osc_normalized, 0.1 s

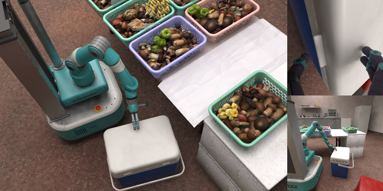R 236 -381 326, -17 -56 -81, -11 -80 58, 87, tips 0 -51 123, 10 51 123, -10 51 123. Camera 131 -1092 1773, 12 51 -85, 93 -37 -8

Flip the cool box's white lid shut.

[0.000, 0.006, -0.020, 0.010, -0.003, 0.000, -0.64, 0.000, 0.000, 0.000, 0.000, 0.000, 0.000, 0.000, 0.000, 0.000]
